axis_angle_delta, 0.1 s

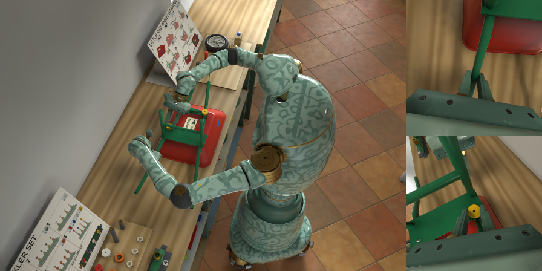R 537 15 961, 17 63 -76, 97 -25 0, 26. L 562 178 896, -5 -34 -94, -99 14 0, 15. Base. Camera 68 1038 2391, 17 -57 -80, -96 -30 0

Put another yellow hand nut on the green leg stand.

right position: -0.2 0.0 -0.3; rotation: 0.00 0.02 -1.00 22.5; gripper: 0.0
left position: 0.1 0.1 0.0; rotation: 0.51 0.80 -0.33 0.1; gripper: 0.0
base: 0.0 0.0 0.0
